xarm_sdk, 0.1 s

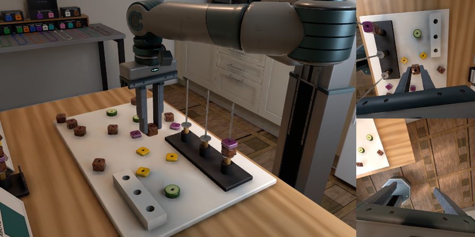R 449 -369 294, 0 0 -100, -14 -99 0, 128. L 635 273 130, 1 0 -100, 94 34 0, 30. Base. Camera 775 935 496, -27 -85 -46, -95 30 1
right.set_servo_cartesian([449.3, -369.1, 293.7, -179.9, 0.2, -7.8])
right.set_gripper_position(850)
left.set_servo_cartesian([635.3, 272.8, 130.3, 179.8, 0.2, 109.6])
left.set_gripper_position(196)
base.move(0.0, 0.0, 0.0)

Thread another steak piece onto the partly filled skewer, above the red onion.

right.set_servo_cartesian([449.4, -369.4, 293.6, -179.9, 0.2, -7.8])
left.set_servo_cartesian([590.8, 300.5, 176.5, 180.2, -0.1, 108.1])
left.set_gripper_position(182)
base.move(0.0, 0.1, 0.0)
